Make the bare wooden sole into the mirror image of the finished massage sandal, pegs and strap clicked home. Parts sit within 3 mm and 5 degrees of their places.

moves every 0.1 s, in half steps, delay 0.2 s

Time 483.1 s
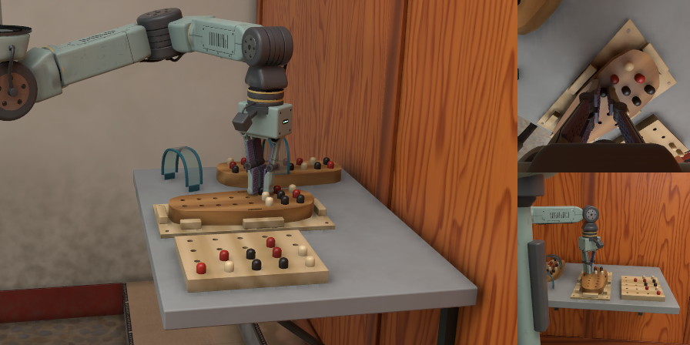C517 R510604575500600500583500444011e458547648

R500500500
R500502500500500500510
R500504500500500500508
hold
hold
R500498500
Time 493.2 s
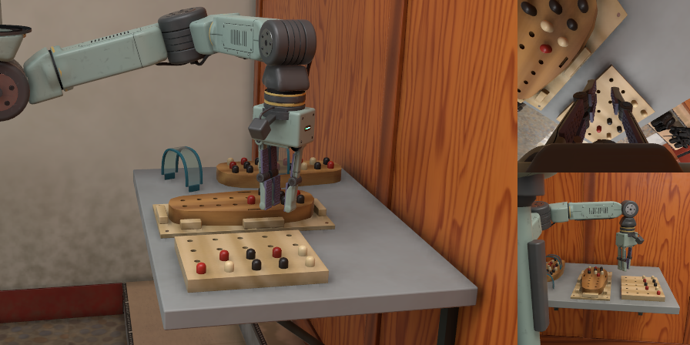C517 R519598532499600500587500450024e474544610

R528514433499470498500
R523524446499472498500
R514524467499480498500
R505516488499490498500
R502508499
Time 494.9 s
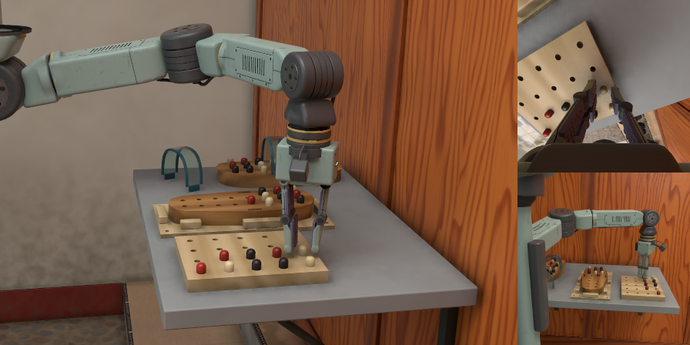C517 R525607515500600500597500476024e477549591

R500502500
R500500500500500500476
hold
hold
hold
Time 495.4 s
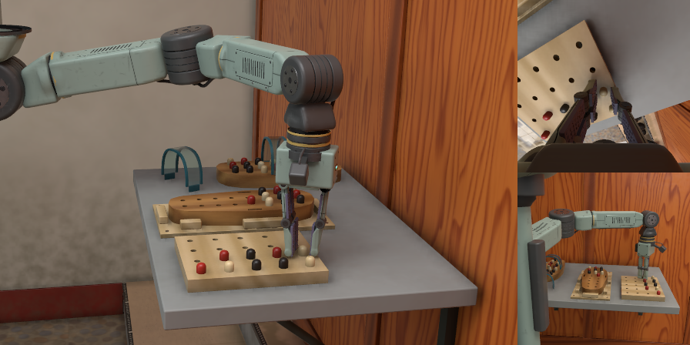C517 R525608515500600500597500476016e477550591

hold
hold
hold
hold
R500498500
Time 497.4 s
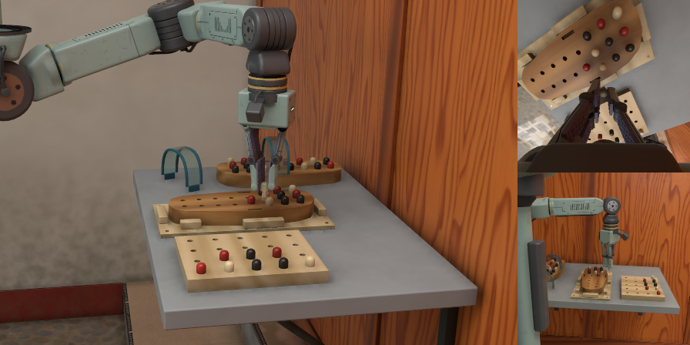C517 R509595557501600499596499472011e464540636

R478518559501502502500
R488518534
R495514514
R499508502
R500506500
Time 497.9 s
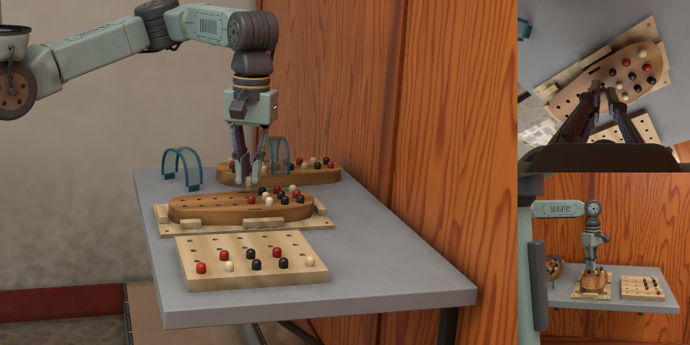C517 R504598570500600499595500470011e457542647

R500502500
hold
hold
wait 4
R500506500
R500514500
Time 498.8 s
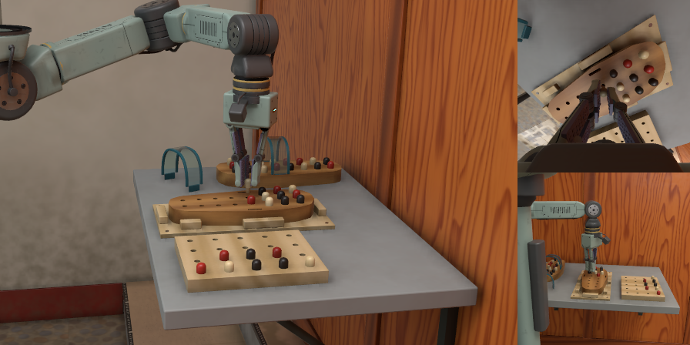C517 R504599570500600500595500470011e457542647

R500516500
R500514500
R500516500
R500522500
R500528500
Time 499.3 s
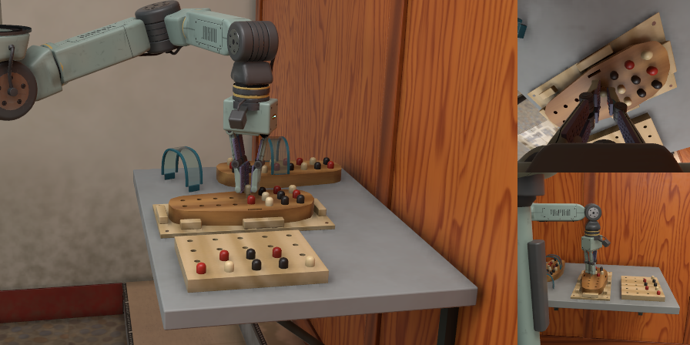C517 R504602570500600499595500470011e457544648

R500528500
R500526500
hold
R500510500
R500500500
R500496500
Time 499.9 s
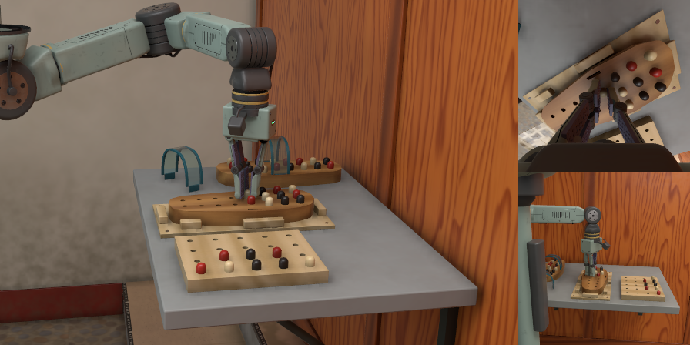C517 R504604570501600499595499470011e458545648

R500494500
hold
hold
hold
R500500500
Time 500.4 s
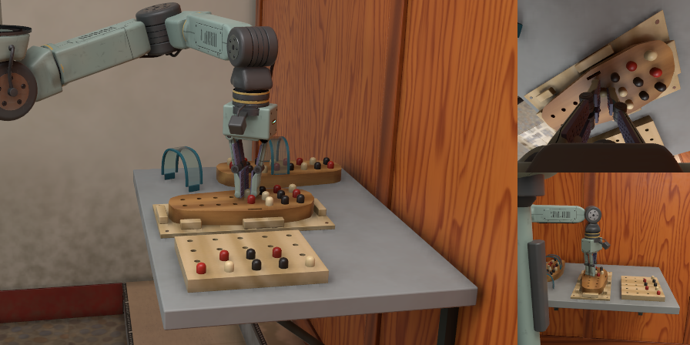C517 R504604570500600500595500470011e458544648

R500502500500502500510
R500502500500502500508
R500502500500500500500
hold
R500498500
R500486500
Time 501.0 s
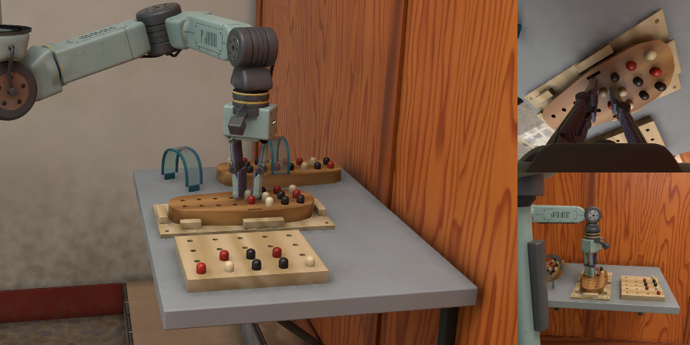C517 R504604570500600500595500469019e458545648

R500474494
R501470471500508500500
R501474442500518500505
R503482417500522500500
R502492402500520500500
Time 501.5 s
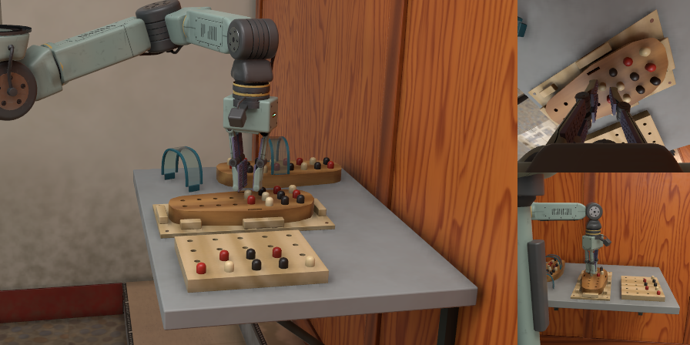C517 R504599566500600500594500465019e460542643

R501498394500520500500
R503500392499520498500
R504502396499520498500
R503502394499522498500
R502502396500522500500
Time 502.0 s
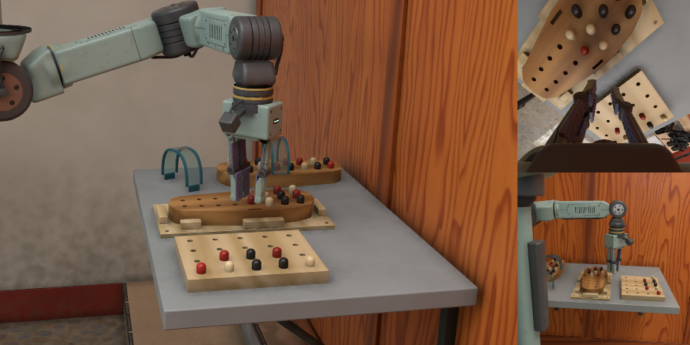C517 R505597539500600500585500448024e471542620

R502504396500522500500
R503514417498520499500
R501524440498518499500
R502524468499514498500
R501518487499508498500
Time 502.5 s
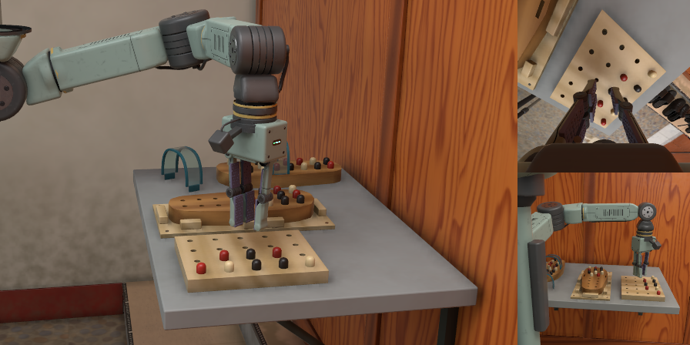C517 R506600514500600500574500432024e476545597

hold
hold
hold
hold
hold
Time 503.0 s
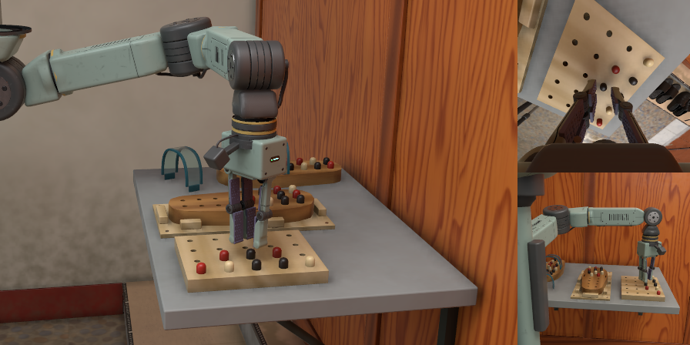C517 R506603511500600500570500429024e476546596

R502514499
R502524499
R501526502
R501516502
R500510500
hold
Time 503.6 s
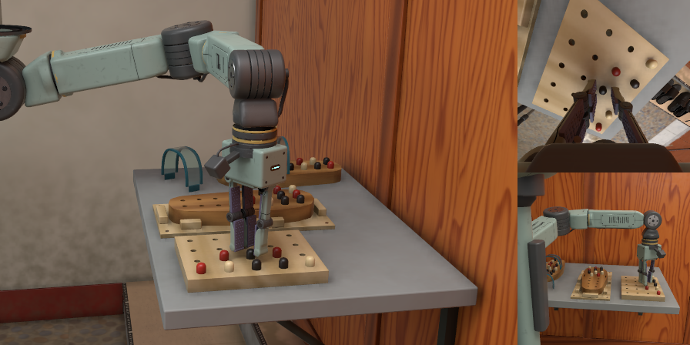C517 R506607511500600500570500429024e476548597

hold
R500500500500502500476
hold
hold
hold
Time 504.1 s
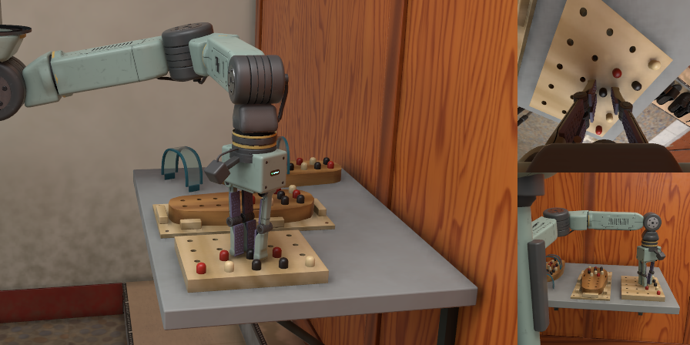C517 R506608511500600500569500428022e477549597

hold
hold
hold
hold
R500498500
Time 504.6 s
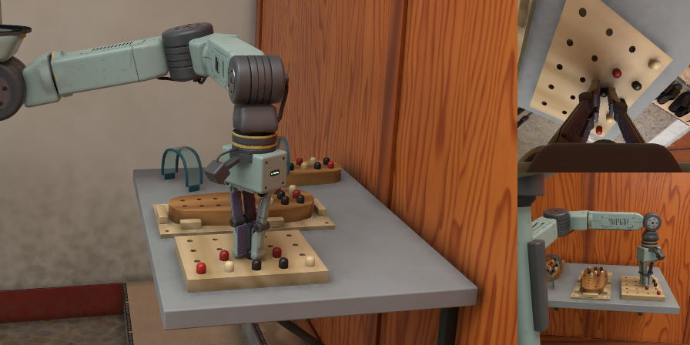C517 R506608511500600500569500428012e477549597

R500488500
R501474502
R498458509500496500500
R497446521500494500500
R492450550501494502500
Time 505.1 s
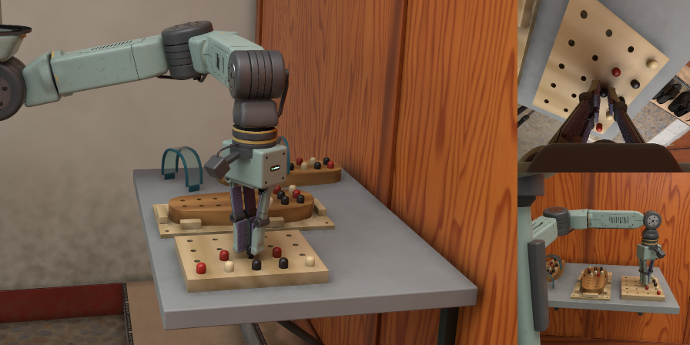C517 R506604511500600500570500428012e476546597

R489466575501494502500
R488482590500494500500
R488494596500494500500
R485500595501494502500
R486502597501494502500
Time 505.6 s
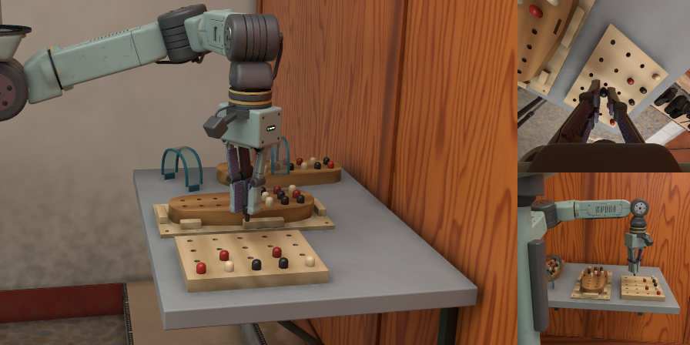C517 R503594528501600499574499433012e472541616

R486502597501494502500
R487504594502494501500
R488512582502494501500
R491518562501496502500
R496518534501496502500
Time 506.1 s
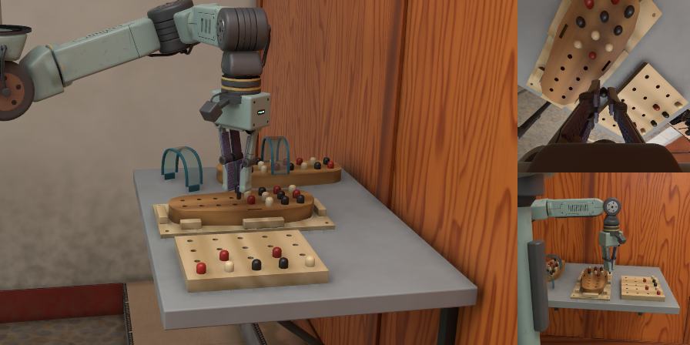C517 R500595554501600500578499437012e463542638

R498514515
R499508504
R501504502
hold
hold
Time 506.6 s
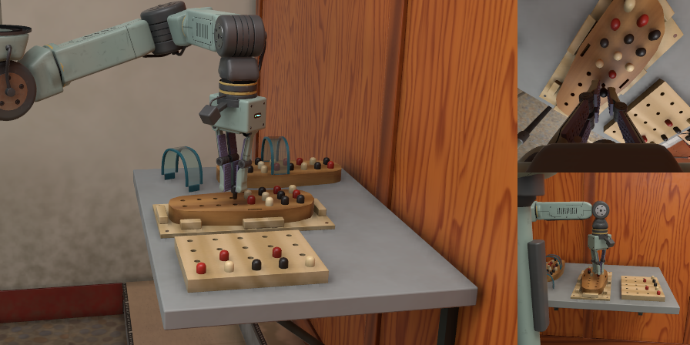C517 R499599560500600500579500439012e461543642

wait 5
R500508500
R500514500
R500516500
R500514500
R500518500
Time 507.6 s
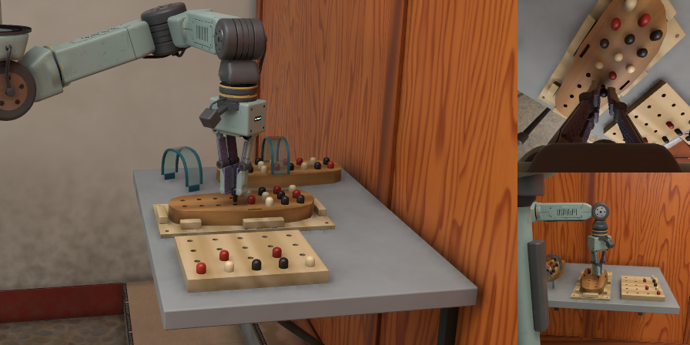C517 R499601560500600500579500439012e461545643

R500522500
R501526502
R502526501
R502520501
hold
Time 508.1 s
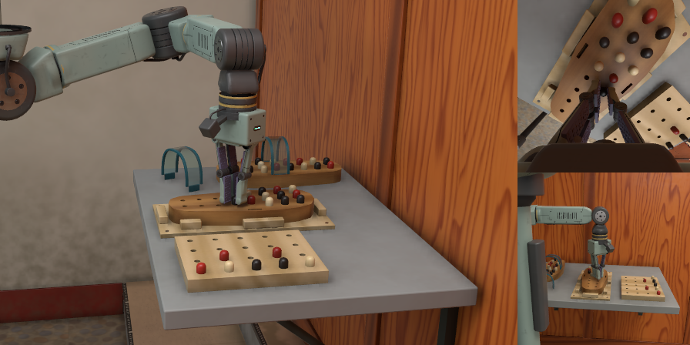C517 R499604560500600500579500439011e462546643

R502510501
R502500501
R502498501
R502496499
R502494499
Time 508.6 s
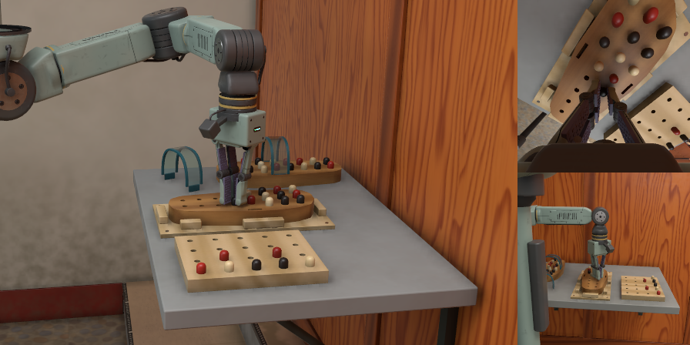C517 R499604560499600500579500439011e462546643

hold
hold
hold
R501502502
R501504502499500498510
R502504501499500498508
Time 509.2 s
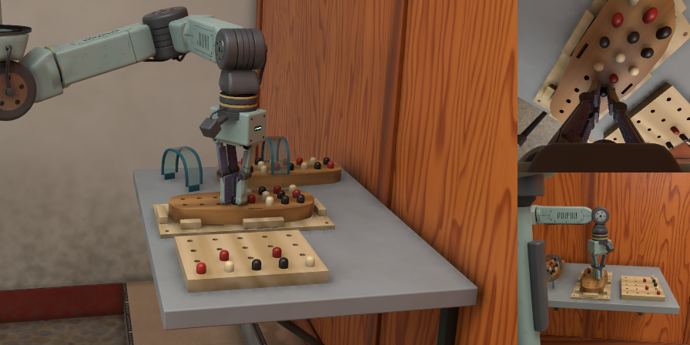C517 R499604560499600500579500439011e462546643

R502502499
hold
R498498499
R498486501
R501474496
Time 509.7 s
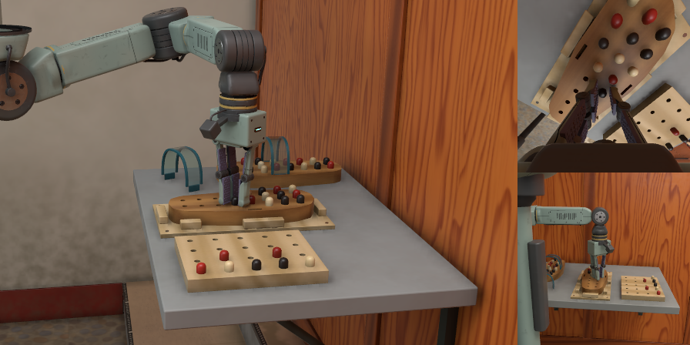C517 R499605560500600499579499439019e461546643

R509470473
R519472447500500500505
R525484429
R527494421
R527498421
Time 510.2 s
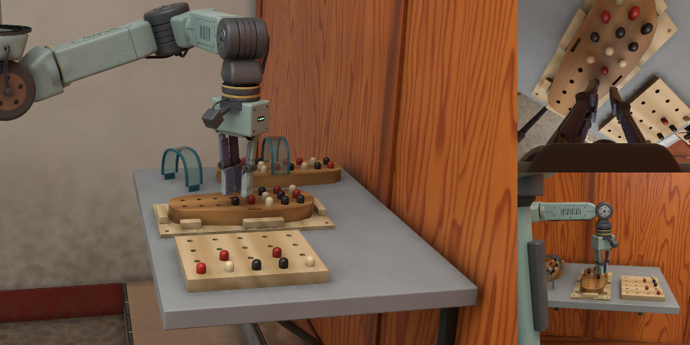C517 R502598553500600499579499439023e466543634

R528498418
R529500420
R527502421
R527502421
R527506421
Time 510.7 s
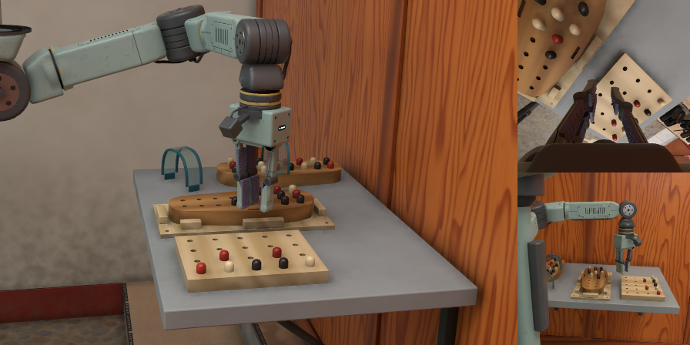C517 R509598531500600500579500439024e474543612

R524514432
R519524446
R513524470
R505518488
hold
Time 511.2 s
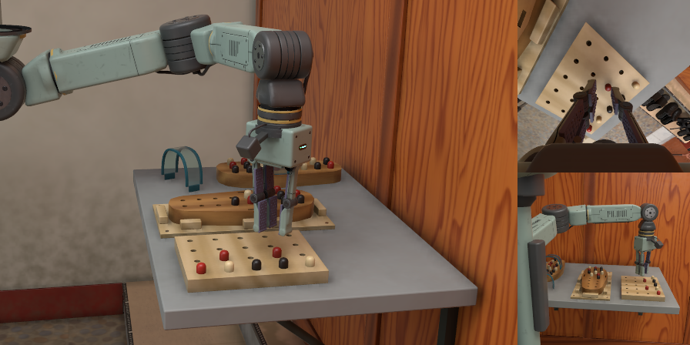C517 R515601513500600500579500439024e476547594

R500502500500500500500
hold
hold
hold
R500512500
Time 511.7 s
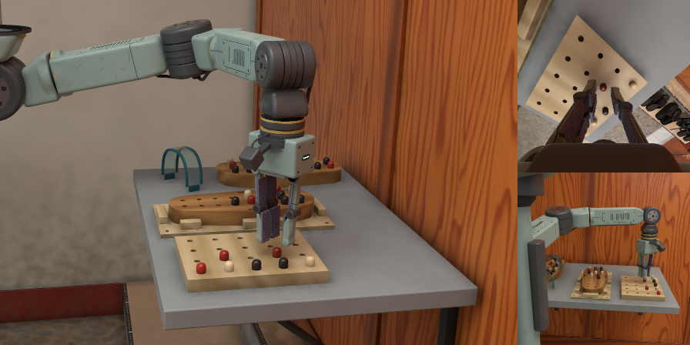C517 R516603513500600500579500439024e476547594

R500524500
R500524500
R500516500
R499508498
hold
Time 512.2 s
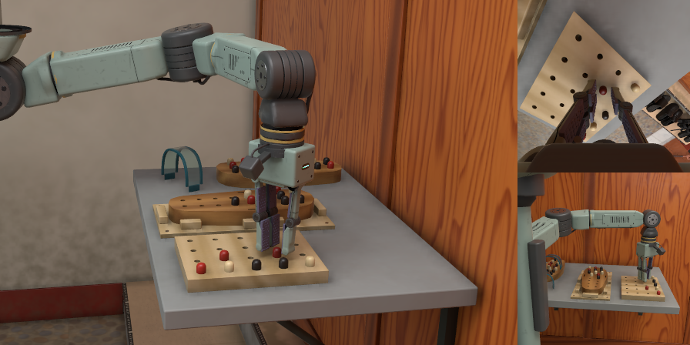C517 R516607513500600500579500439024e477549594

R500502500
R500500500500500500476
hold
hold
hold
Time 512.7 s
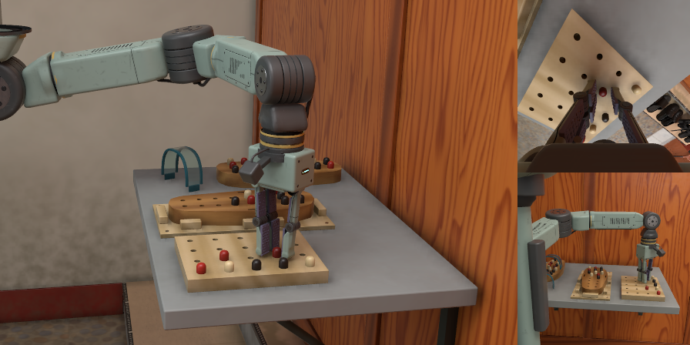C517 R516608513500600500579500439021e477550594

R500500500
hold
hold
hold
R500498500
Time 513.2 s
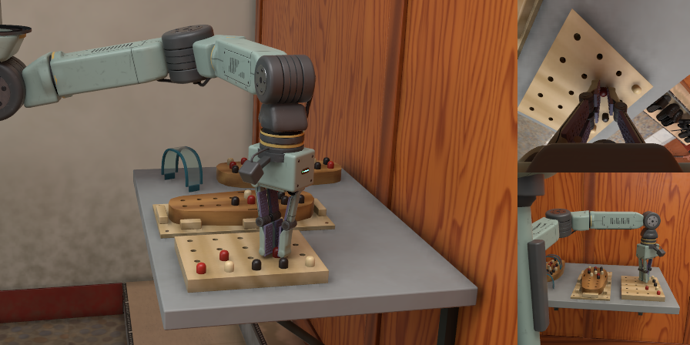C517 R516608513500600500579500439011e477550594

R500488500
R501476502
R498458509
R493446520
R483450548
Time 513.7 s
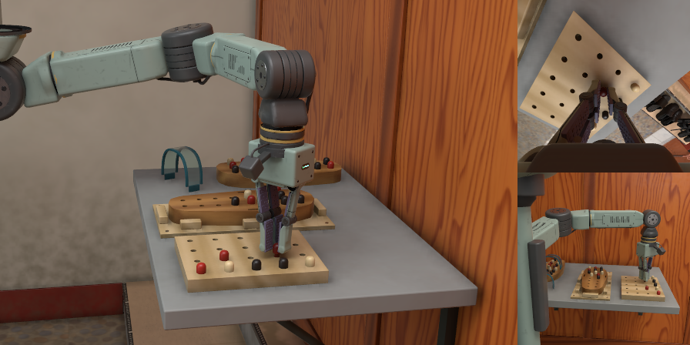C517 R516604513500600500579500439011e476547595

R475466572
R473484586
R471494588
R470500590
R470500590
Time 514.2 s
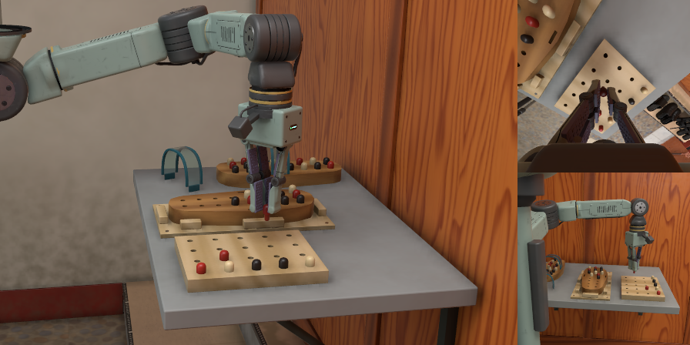C517 R510595529501600499579499439011e472542614

R470502592
R470502592
R472502590
R473504586
R474512577
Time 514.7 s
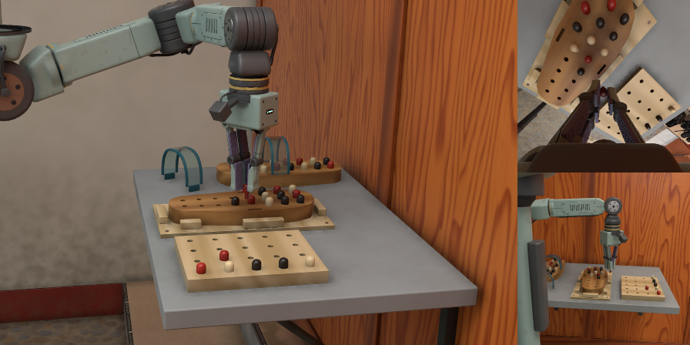C517 R502595554501600499579499439011e463541638

R480520559
R488518534
R495514514
R499508504
R500506500
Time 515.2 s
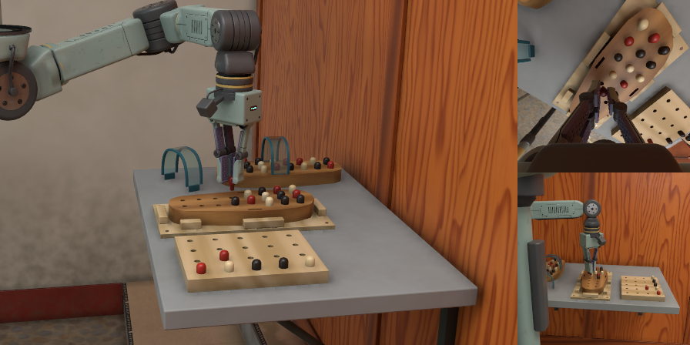C517 R497598569500600500579500439011e456544650

hold
hold
hold
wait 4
R501506502
R501512502
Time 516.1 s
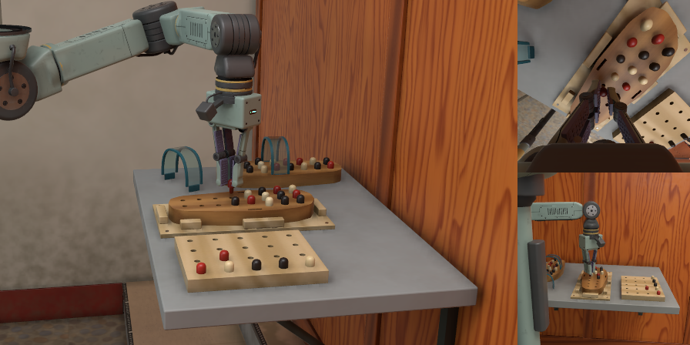C517 R497599569500600500579500439011e456544650

R500514500
R500514500
R500518500
R500522500
R500526500
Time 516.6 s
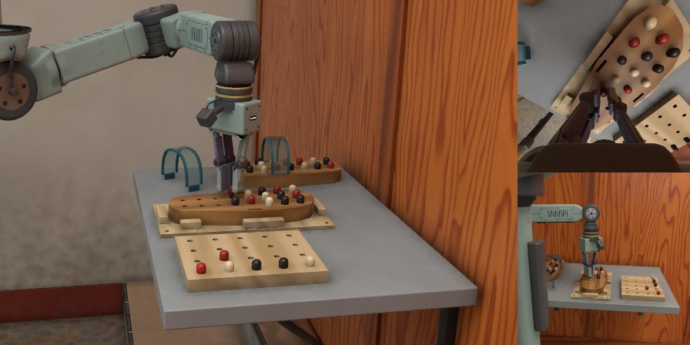C517 R497602569500600500579500439011e456546650

R500528500
R500528500
R500518500
R500510500
R500500500
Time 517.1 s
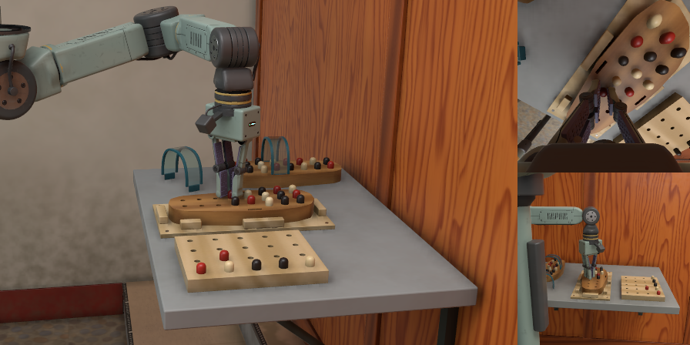C517 R497604569501600500579499439011e456547650

R500496500
R500494500
hold
hold
hold
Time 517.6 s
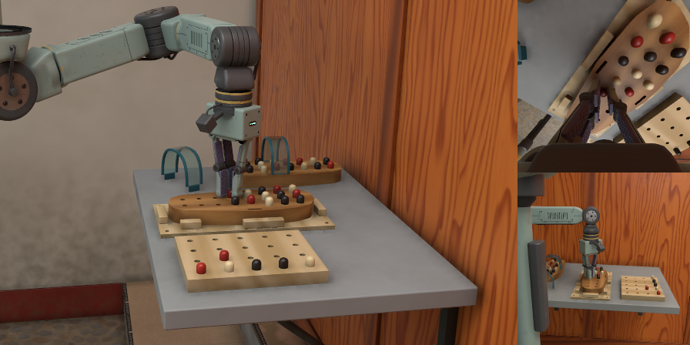C517 R497604569500600500579500439011e456546650

R500500500
R500504500500500500510
R500504500500500500508
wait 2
R500498500
R500486500
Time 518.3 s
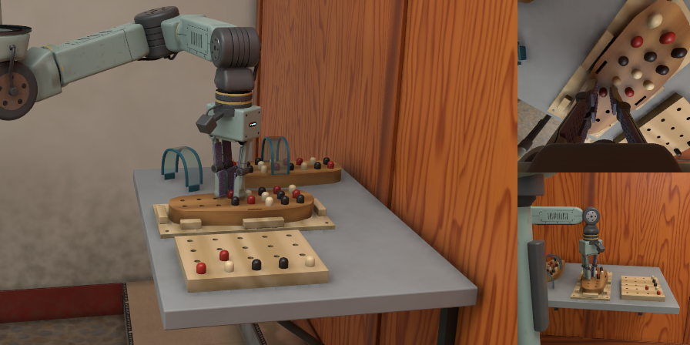C517 R497604569500600500579500439019e456546650

R501474496
R501470473500504500500
R499472442500508500505
R501484417500510500500
R501494401500510500500
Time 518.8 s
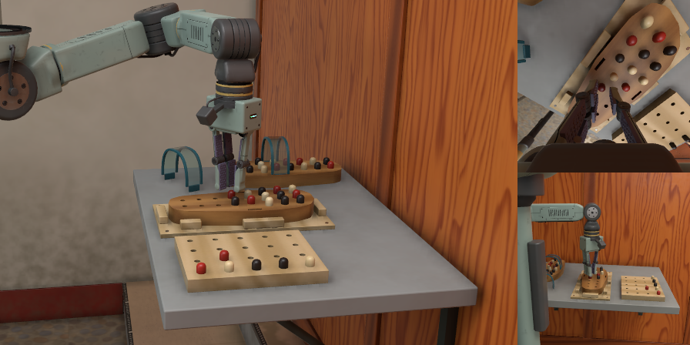C517 R497599565500600500578500437019e459543645

R501498394500510500500
R502498396499510498500
R501500394499510498500
R502502396500510500500
R501500394498512501500
